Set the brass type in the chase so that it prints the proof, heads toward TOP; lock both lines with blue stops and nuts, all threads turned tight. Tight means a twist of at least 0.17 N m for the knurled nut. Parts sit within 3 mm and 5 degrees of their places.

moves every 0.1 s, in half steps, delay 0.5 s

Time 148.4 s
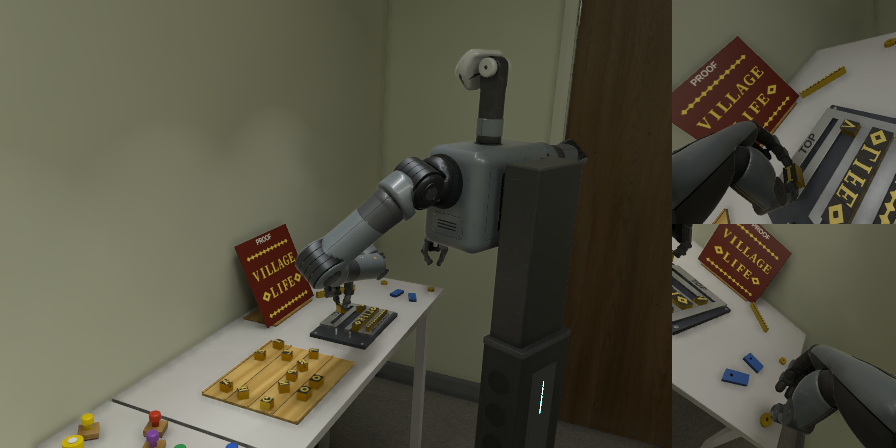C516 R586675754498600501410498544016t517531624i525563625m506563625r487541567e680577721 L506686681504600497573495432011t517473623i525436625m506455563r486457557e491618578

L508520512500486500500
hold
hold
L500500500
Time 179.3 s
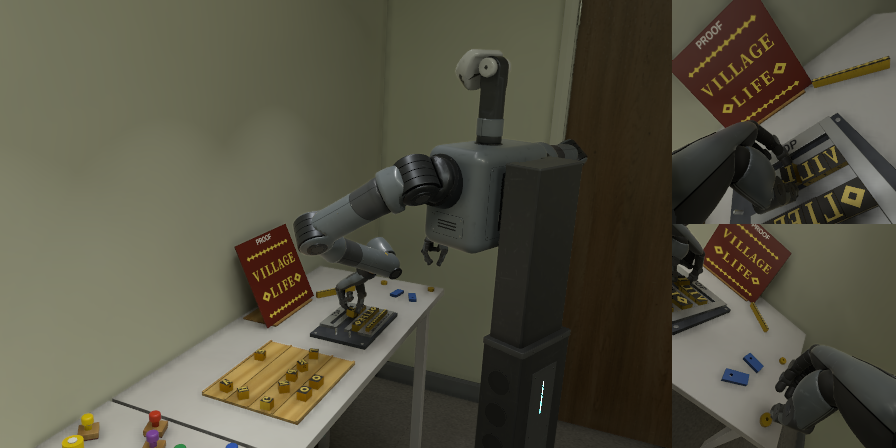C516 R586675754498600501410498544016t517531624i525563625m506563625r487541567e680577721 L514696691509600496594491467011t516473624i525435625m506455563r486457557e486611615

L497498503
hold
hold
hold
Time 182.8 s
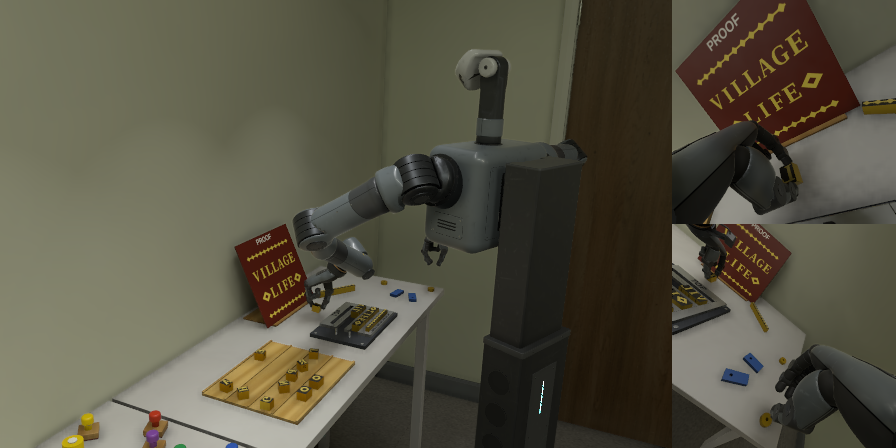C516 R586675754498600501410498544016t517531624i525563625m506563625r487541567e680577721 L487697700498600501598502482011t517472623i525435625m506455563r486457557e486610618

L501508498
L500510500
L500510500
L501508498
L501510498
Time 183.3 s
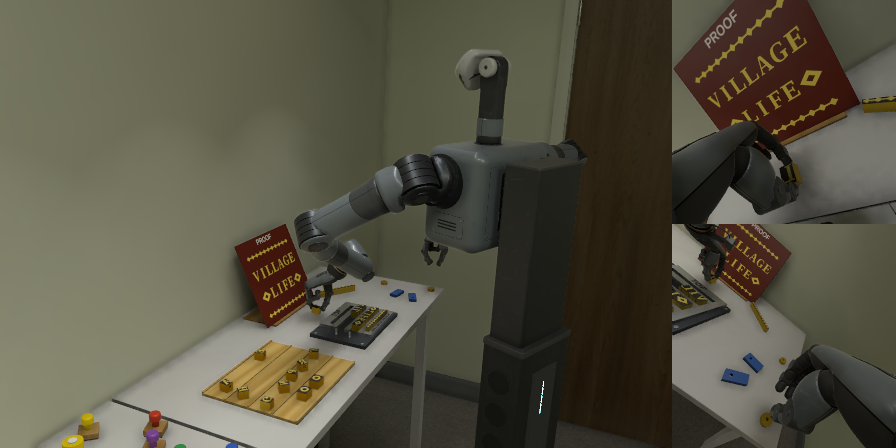C516 R586675754498600501410498544016t517531624i525563625m506563625r487541567e680577721 L487698700497600501598503482011t517472623i525435625m506455563r486457557e486610618

L500510500
L500508500
hold
hold
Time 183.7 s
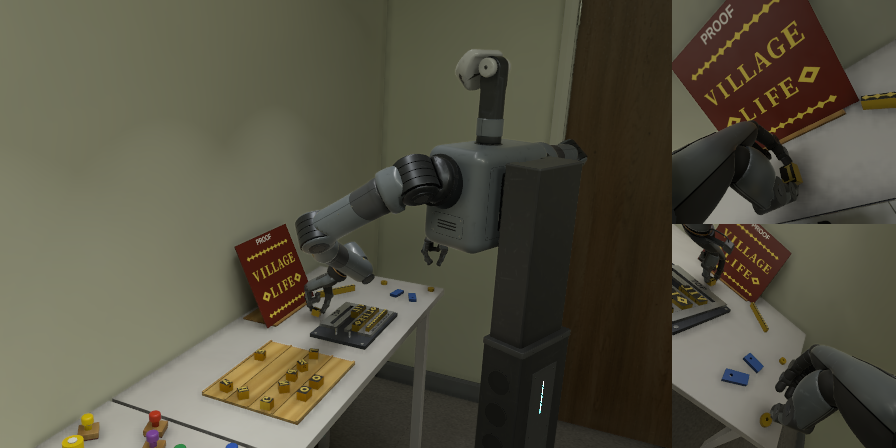C516 R586675754498600501410498544016t517531624i525563625m506563625r487541567e680577721 L487700700498600501598503482011t517472623i525435625m506455563r486457557e487611618

L500504500t501493498i499508498
Lt500498500i500503500
Lt500501500i500499500
Lt500502500
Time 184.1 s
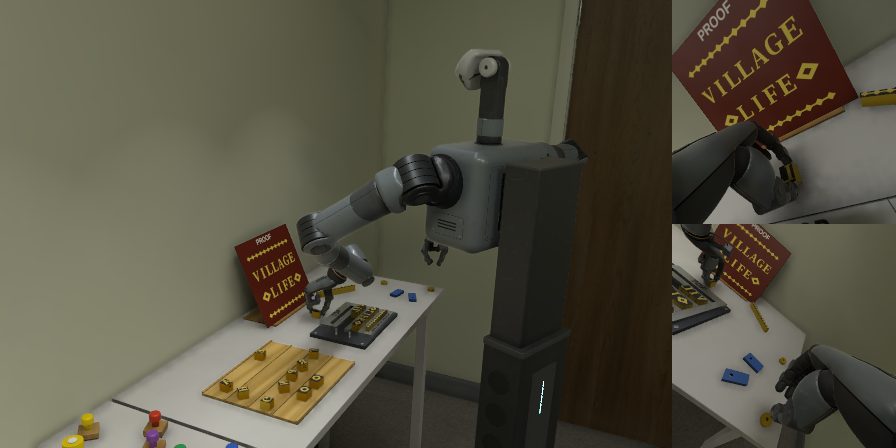C516 R586675754498600501410498544016t517531624i525563625m506563625r487541567e680577721 L487702700497600501598503482010t517472623i525434625m506455563r486457557e488612619

Lt500503500i500499499
Lt500503500i500498500
Lt500503500i500497500
Lt500503500m500500502r500501501
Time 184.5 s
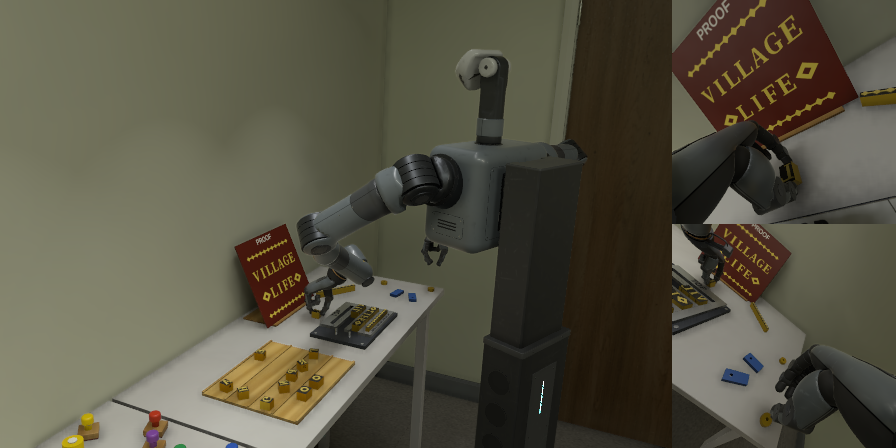C516 R586675754498600501410498544016t517531624i525563625m506563625r487541567e680577721 L487702700497600501598503482011t517472623i525433625m506455563r486457557e488612619

Li500498500m500500506r500501505
Lt500502501r500503507
Lm500500506r500502507
Lm500500505r500501505
Lt500501500m500501505r500500503
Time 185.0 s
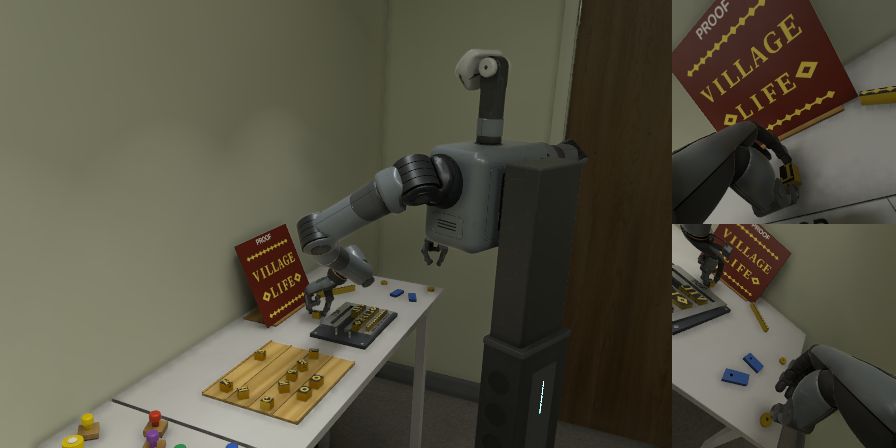C516 R586675754498600501410498544016t517531624i525563625m506563625r487541567e680577721 L487702700497600501598503482016t517475623i526431625m506455563r486457557e488613619

Lr500500502
Lm500500502
L500498500
L500488500
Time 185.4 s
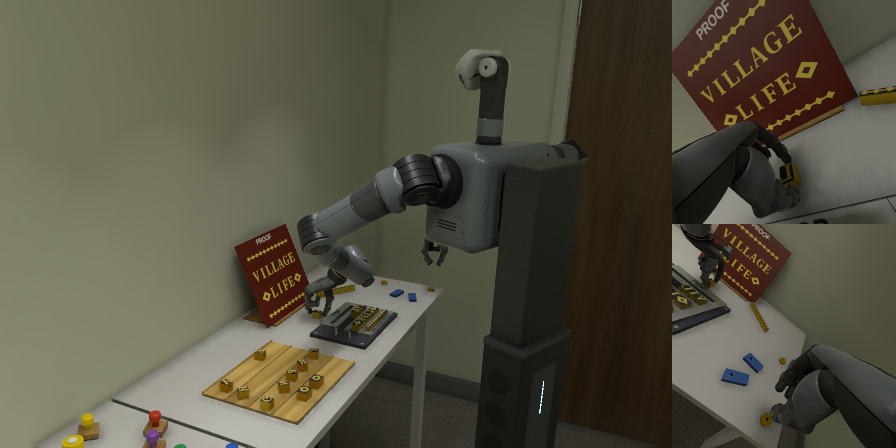C516 R586675754498600501410498544016t517531624i525563625m506563625r487541567e680577721 L487702700497600501598503482019t517478624i526429625m506456569r487460563e488613619

L500474500e488484498
L501464498e485480496
L500460497e485480493
L500464500
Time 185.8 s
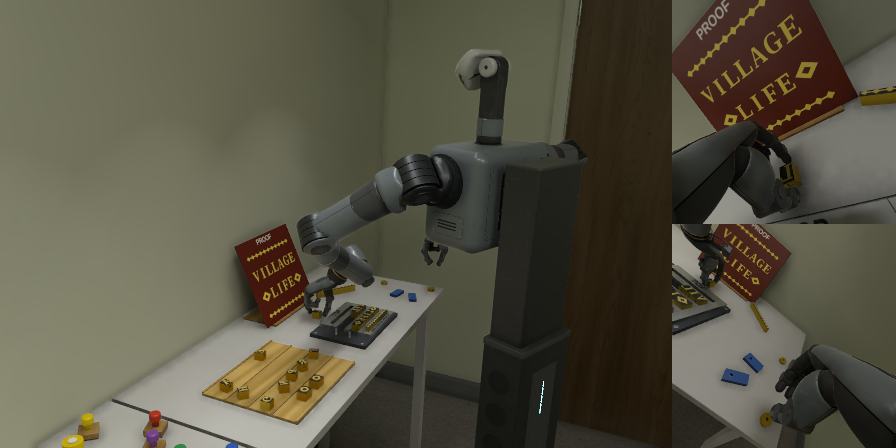C516 R586675754498600501410498544016t517531624i525563625m506563625r487541567e680577721 L487702700497600501598503482020t517479624i526429625m506456574r487460566e488613619

L500472500
L500484500
hold
L500500500
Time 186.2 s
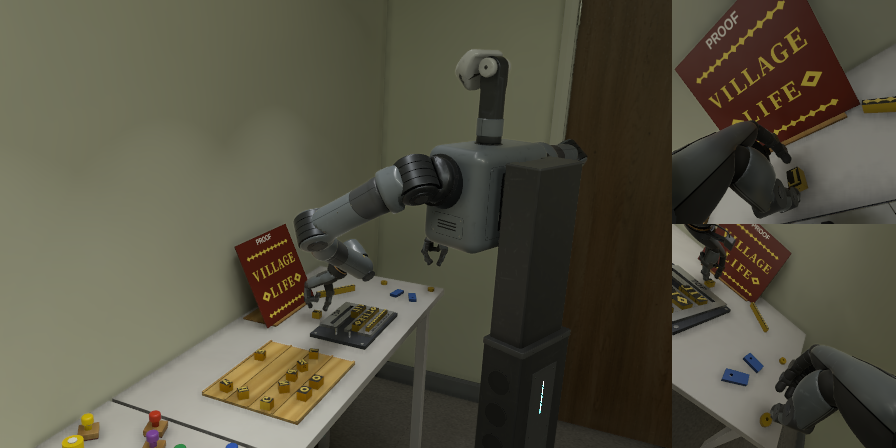C516 R586675754498600501410498544016t517531624i525563625m506563625r487541567e680577721 L487696700497600501598503482020t517479624i526429625m506456575r487460566e486610618

hold
hold
hold
L500484500
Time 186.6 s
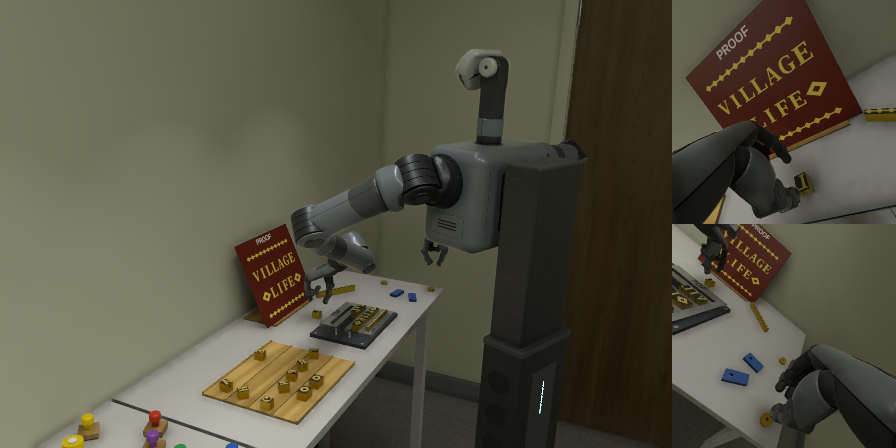C516 R586675754498600501410498544016t517531624i525563625m506563625r487541567e680577721 L487691700497600501598503482020t517479624i526429625m506456575r487460566e484607617

L500470500
L498476499500496500500
L496494499500494500500
L496514499500494500500
L497526500
L500520500501498498500
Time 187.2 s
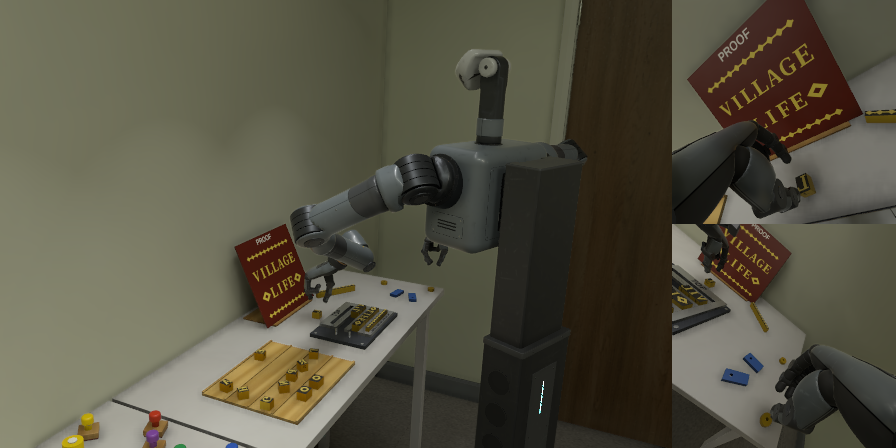C516 R586675754498600501410498544016t517531624i525563625m506563625r487541567e680577721 L487689700497600501598503482020t517479624i526429625m506456575r487460566e484607617

hold
L500500500500500500500
hold
L500502500
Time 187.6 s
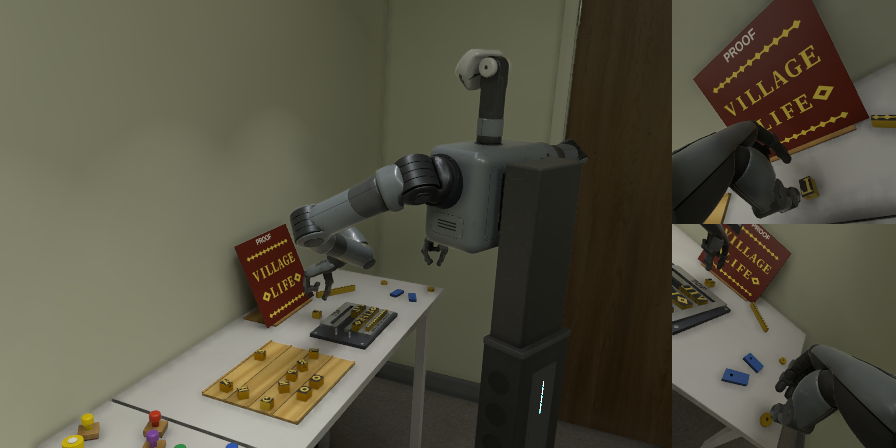C516 R586675754498600501410498544016t517531624i525563625m506563625r487541567e680577721 L486689700497600501599503486020t517479624i526429625m506456575r487460566e483607617

L500514500
L501530498e508508509
L501538498
L500538500
L500532500
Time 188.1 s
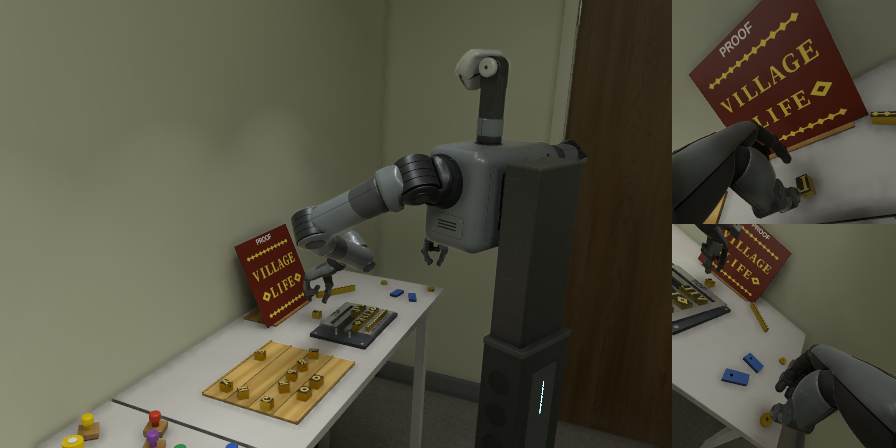C516 R586675754498600501410498544016t517531624i525563625m506563625r487541567e680577721 L486691700498600501599502486020t517479624i526429625m506456575r487460566e484608617

L500522500
L500512500
hold
hold
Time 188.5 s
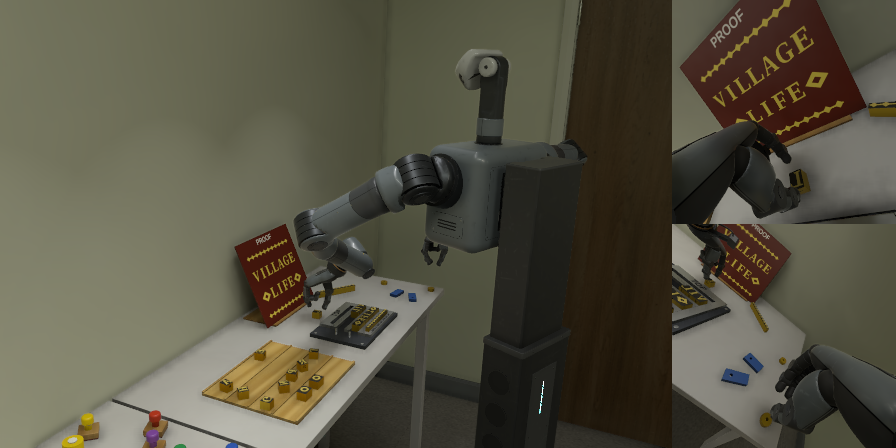C516 R586675754498600501410498544016t517531624i525563625m506563625r487541567e680577721 L486697700498600501599502486020t517479624i526429625m506456575r487460566e486610618

Lt501497500i500503500
Lt500495500i499505500
Lt500495500
Lt500495500i500505500
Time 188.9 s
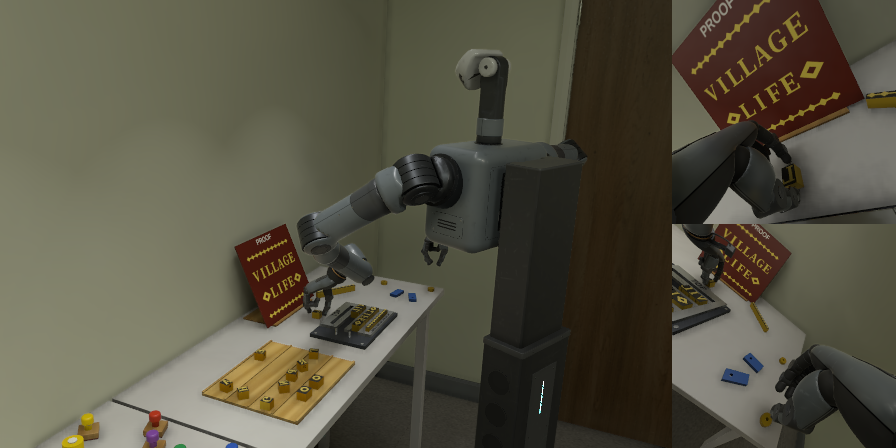C516 R586675754498600501410498544016t517531624i525563625m506563625r487541567e680577721 L486702700498600501599502486020t517479624i526429625m506456575r487460566e488612619

Lt500496500i499505500
Lt500501500i500503500
Lt501497499i500504499
Lt501492498i499507497m500500497r500500498
Lt501488497i499509497r500500497
Lm500500497
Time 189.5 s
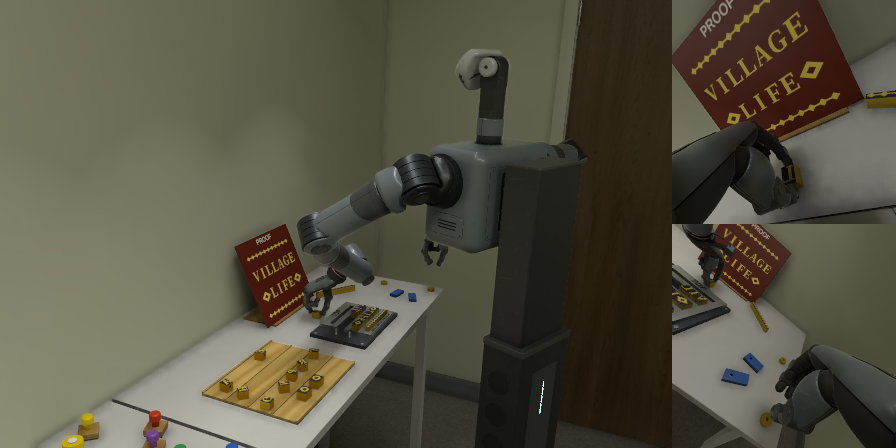C516 R586675754498600501410498544016t517531624i525563625m506563625r487541567e680577721 L486702700498600501599502486013t517474624i525434625m506456575r487460566e488612619

Li499510497m500500497r500500497
Lt502490498m500500497r500500497
Lm500500497
L500496500m500500497r500500497
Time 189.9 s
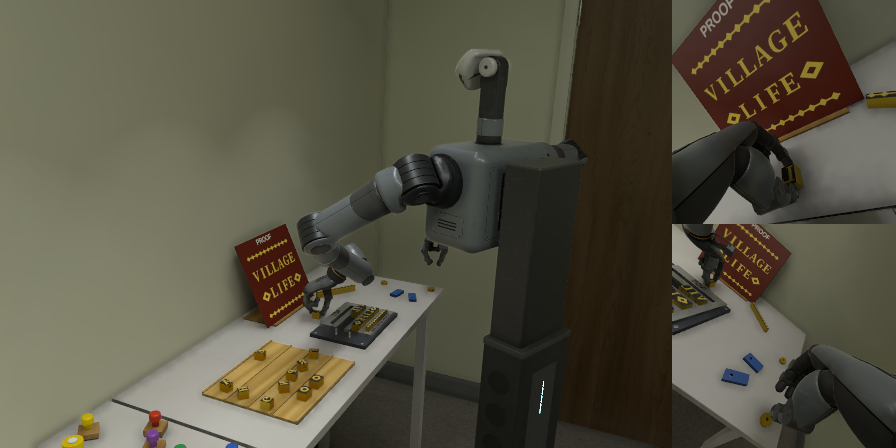C516 R586675754498600501410498544016t517531624i525563625m506563625r487541567e680577721 L486702700498600501599502486011t517474623i525436625m506456573r487460566e488612619

L500486500
L500472500t503490498m500500497r500499497
L501452498500502500500e482476493
L508436496498502499500m500500497r500499498e476468491
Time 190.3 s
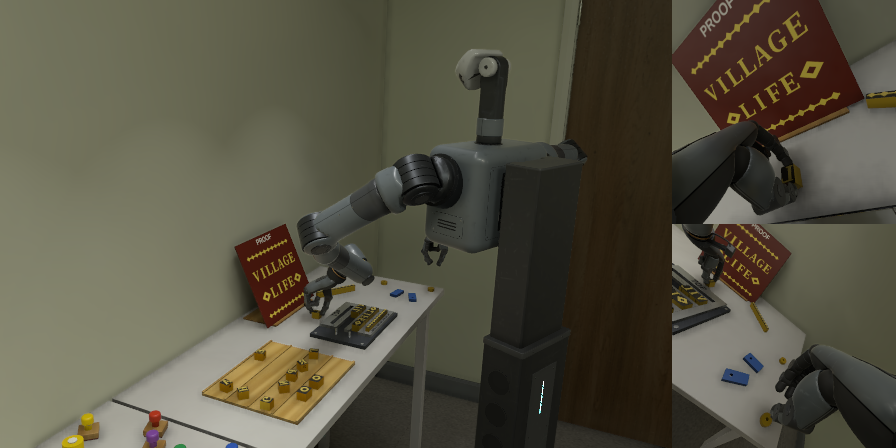C516 R586675754498600501410498544016t517531624i525563625m506563625r487541567e680577721 L486702700498600501599502486010t516473623i525436625m506456570r487460562e488612619

L533438489497502495500e481476489
L562450479496502492500e489488488
L583474473496504492500m500499499r500499499e499502492
L590498471498504493500e510516498
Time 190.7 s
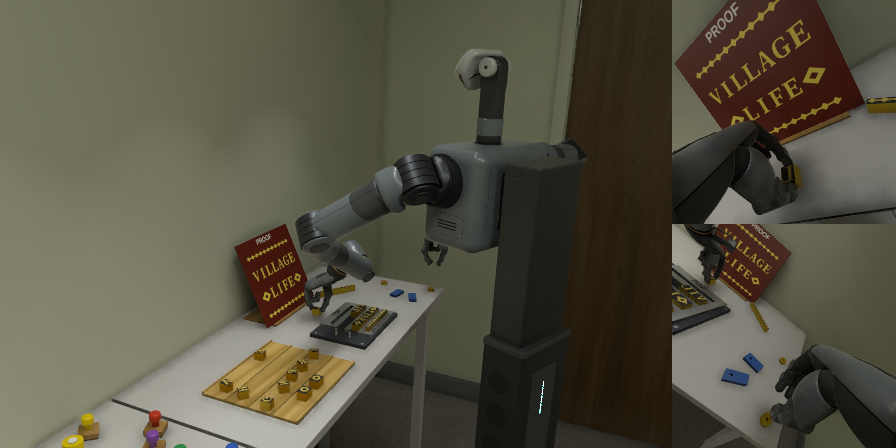C516 R586675754498600501410498544016t517531624i525563625m506563625r487541567e680577721 L486698700498600501599502486010t516473623i525436625m506456566r487459559e487611618

L586516473498502493500e514524502
L572522477498502493500
L547526485497502495500
L521524494
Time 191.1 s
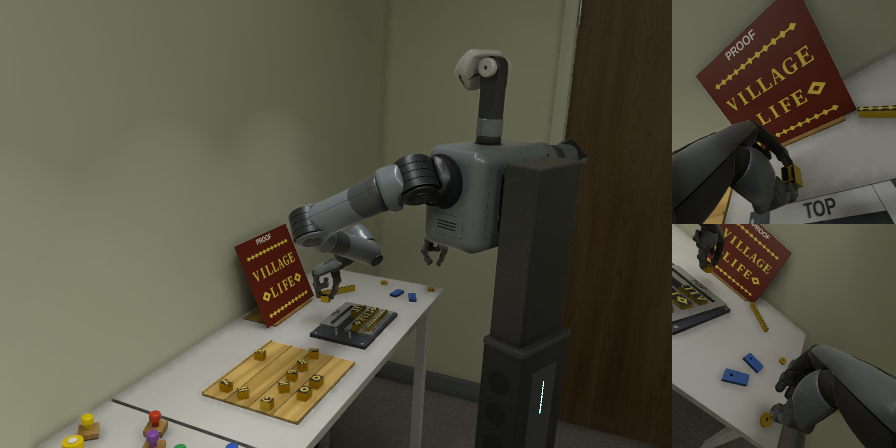C516 R586675754498600501410498544016t517531624i525563625m506563625r487541567e680577721 L496686697502600500599498484010t516473623i525436625m506456564r487459557e483606616

L506516500
L503506500501500498500
hold
L498498499
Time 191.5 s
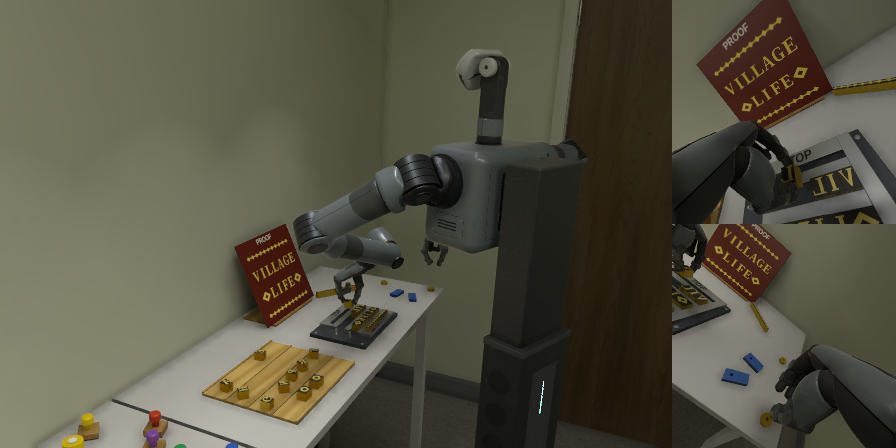C516 R586675754498600501410498544016t517531624i525563625m506563625r487541567e680577721 L513689691507600498598493482011t516473623i525436625m506455563r486458557e486611616

hold
L500504500500502500500
L500508500497504500500
L500510500
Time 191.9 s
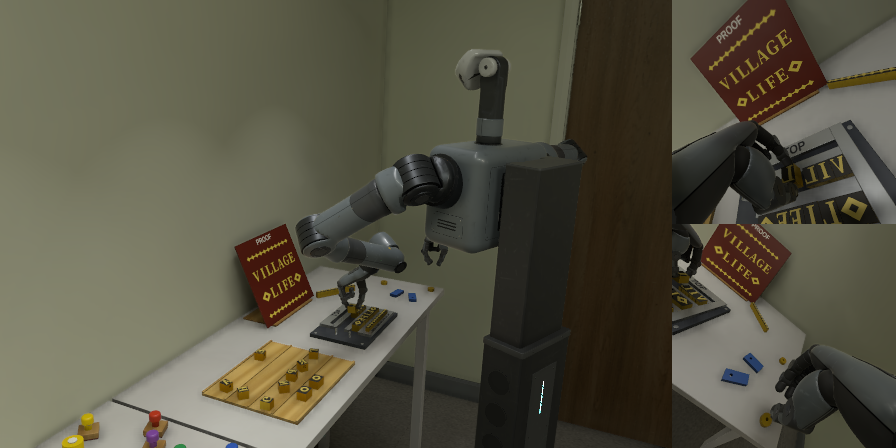C516 R586675754498600501410498544016t517531624i525563625m506563625r487541567e680577721 L514692691508600498598492482011t516473623i525436625m506455563r486458557e487613616

L500510500
L500510500
L500510500
L499510502
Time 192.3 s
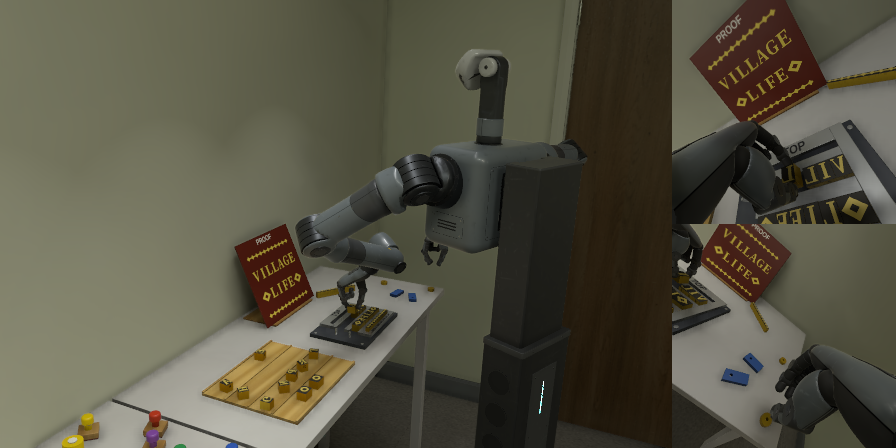C516 R586675754498600501410498544016t517531624i525563625m506563625r487541567e680577721 L514693691508600498598492481011t516473623i525436625m506455563r486458557e487613616

L499508502
L500506503503500503500
L503508503505500507500
L504510501507500511500
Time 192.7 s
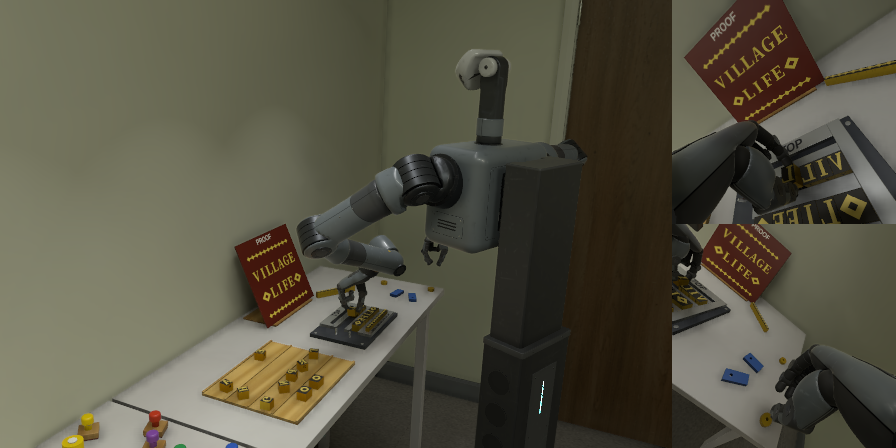C516 R586675754498600501410498544016t517531624i525563625m506563625r487541567e680577721 L514695691508600497598492480011t516473623i525436625m506455563r486458557e488614617

L504510498507500514500
L503508500504500511500
L502504501
L500502500502500501500e499496504
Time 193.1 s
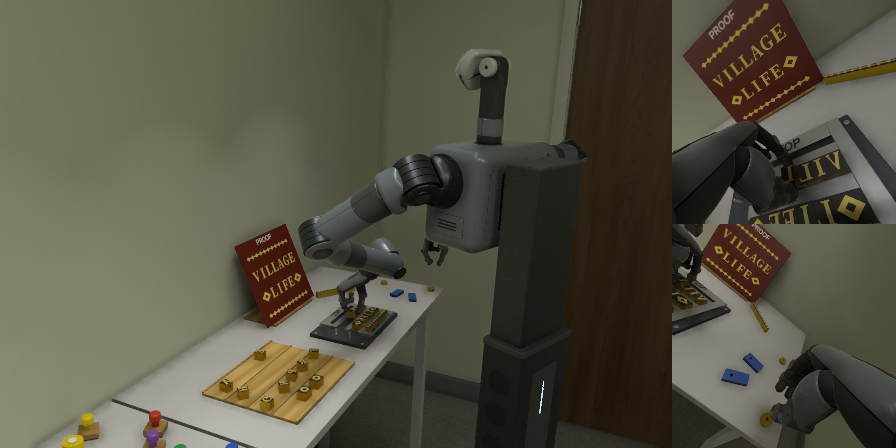C516 R586675754498600501410498544016t517531624i525563625m506563625r487541567e680577721 L514697691506600498598493480011t516473623i525436625m506455563r486458557e489615617

hold
hold
L500500500
hold
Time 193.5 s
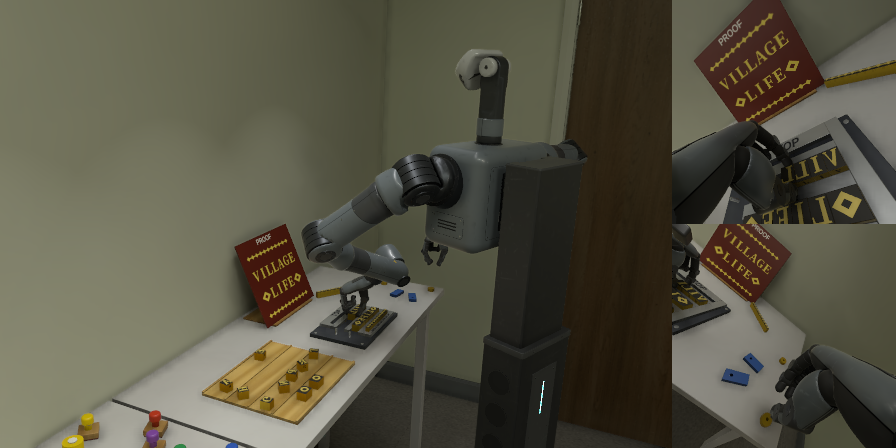C516 R586675754498600501410498544016t517531624i525563625m506563625r487541567e680577721 L515698691498600501598502480011t516473623i525436625m506455563r486458557e491617618

hold
hold
hold
hold
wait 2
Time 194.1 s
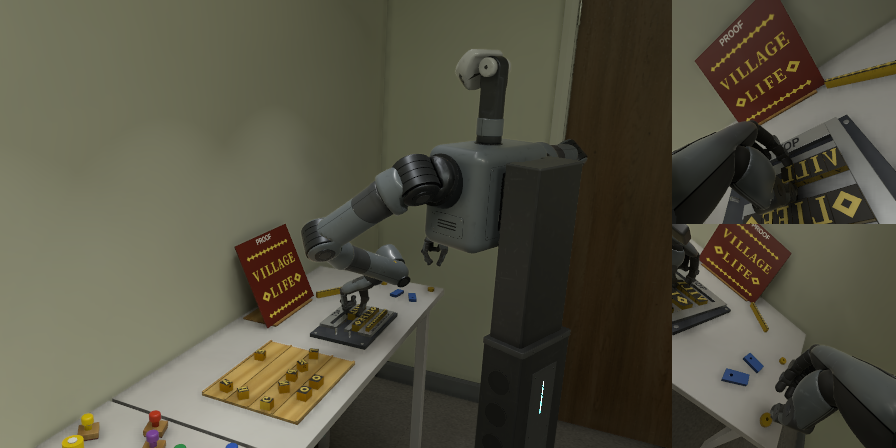C516 R586675754498600501410498544016t517531624i525563625m506563625r487541567e680577721 L515698691498600502598502480011t516473623i525436625m506455563r486458557e491616618

L500500500t502492498i499507498
Lt501497499i500502499
Lt500501500i500499500
Li500499500
Lt500502500i500499500
Lt500503500i500498500
hold
Lt500503500
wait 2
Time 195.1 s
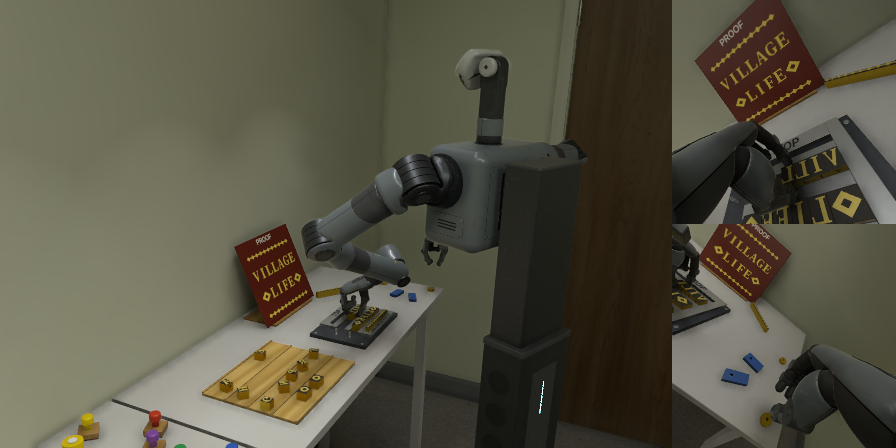C516 R586675754498600501410498544016t517531624i525563625m506563625r487541567e680577721 L515698691498600502598502480013t516474623i525435625m506455563r486458557e491616618

hold
L500486500
L498470496t500503501
L485452480t500501500i500499500m500501502r500501502
L473446464500502500500t501499500m500500506r500501505
L478462474m500500506r500501505e486500452
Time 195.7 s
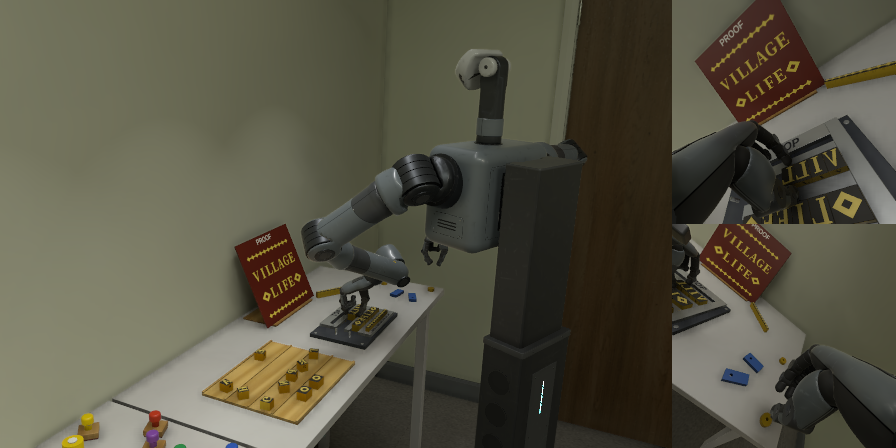C516 R586675754498600501410498544016t517531624i525563625m506563625r487541567e680577721 L515698691498600502598502480016t516476623i525433625m506455563r486458557e491616618

Li500499500m500500506r500501506e520542451
Lm500500505r500501505e541564454
L500502500m500501505r500501504e549564455
Lr500500503e554560457
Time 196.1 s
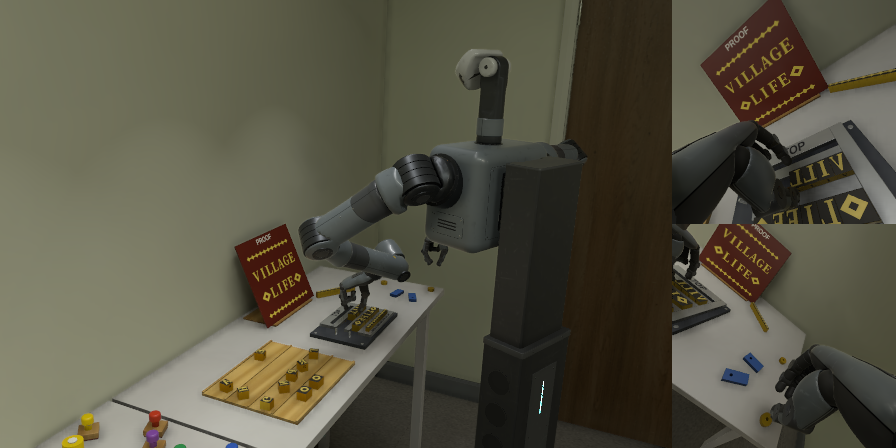C516 R586675754498600501410498544016t517531624i525563625m506563625r487541567e680577721 L514692690498600502598502480018t516478624i525432625m506455564r487458557e488614616

L500502497e559558461
Le564554465
Le571552468
L498502499e576548472
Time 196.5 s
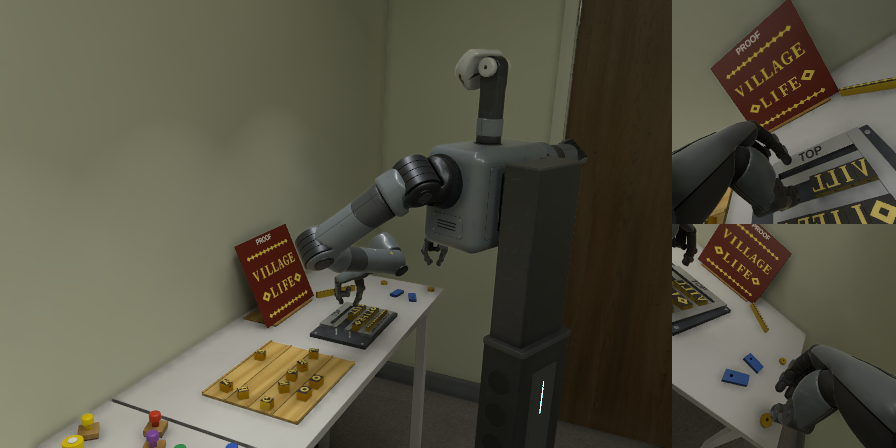C516 R586674754498600501410498544016t517531624i525563625m506563625r487541567e680577721 L511687686499600502598501479017t517477623i525431625m506456571r487460564e490620605

Le580542476
Le584538481
Le588532488
L500502497e591528491
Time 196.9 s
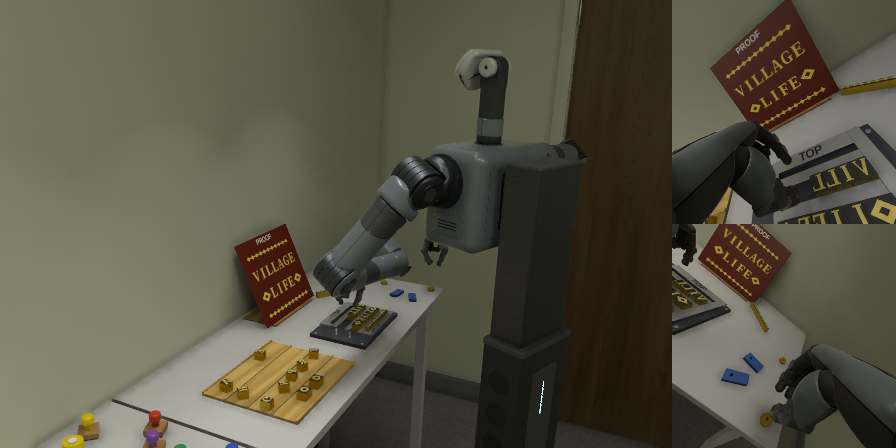C516 R586675754498600501410498544016t517531624i525563625m506563625r487541567e680577721 L511688686499600502598502479017t517477623i526431625m506456574r487460567e502632597

Le595522496
Le595516502
L489500483499500502500t500502500i500497500e563506487
L463498451499502502500e513496453
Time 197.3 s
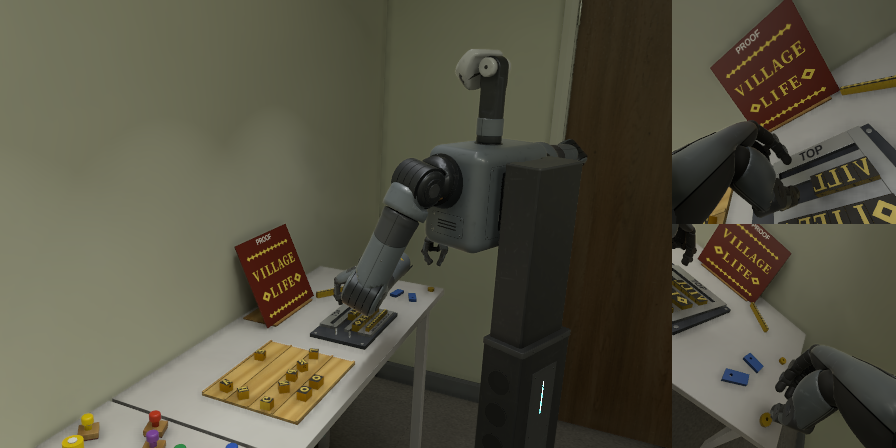C516 R586675754498600501410498544016t517531624i525563625m506563625r487541567e680577721 L511688686499600502598502479017t517477623i526431625m506456574r487460567e519641591

L442496426e484488426
L434496413502504501500e478482417
L434496413502506501500e481478416
L436496418e483474421
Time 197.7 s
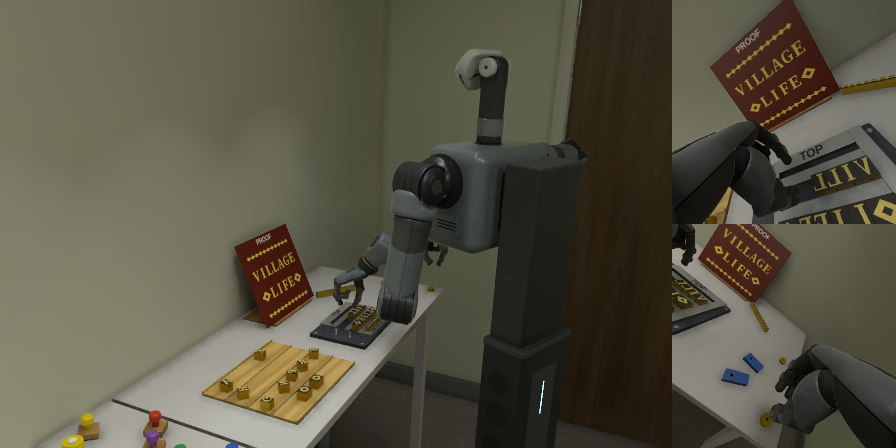C516 R586675754498600501410498544016t517531624i525563625m506563625r487541567e680577721 L511688686499600502598502479017t517477623i526431625m506456574r487460567e539646590

L438496419500504500500e484468426
L438496419500504500500e487464429
L436496418499504502500e488460430
L434498416499504502500e488458433
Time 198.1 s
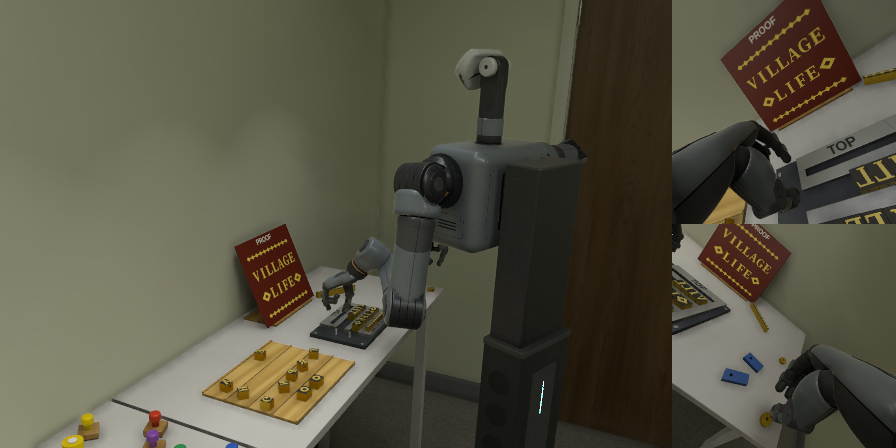C516 R586675754498600501410498544016t517531624i525563625m506563625r487541567e680577721 L500687672498600502597503477020t517479623i526428625m506456574r487460567e539644577

L436498415500504500500e490454437
L437496416500504500500e492452441
L436496418499504502500e491450445
L436496418499504502500e491450451
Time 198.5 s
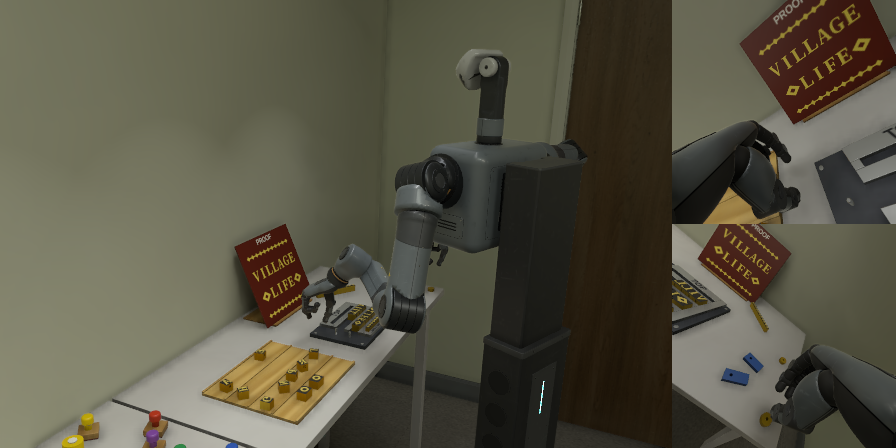C516 R586675754498600501410498544016t517531624i525563625m506563625r487541567e680577721 L487686655498600502596503473020t517479623i526428625m506456574r487460567e536637560

L436498418502504501500e490448455
L436498418502504501500
L437496416499504502500
L437496416499504502500
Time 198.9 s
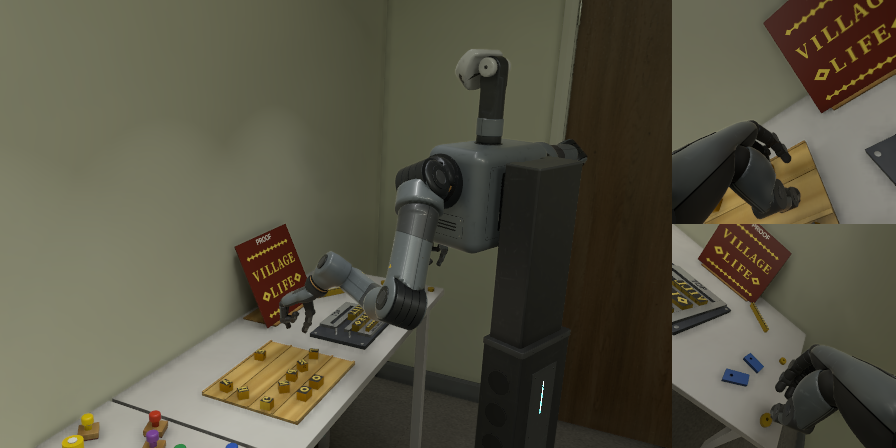C516 R586675754498600501410498544016t517531624i525563625m506563625r487541567e680577721 L473686636498600502595502470020t517479623i526428625m506456574r487460567e534628546

L436498418500504500500
L436498418500504500500e477448478
L439498420499504502500e473448482
L442504426499504502500
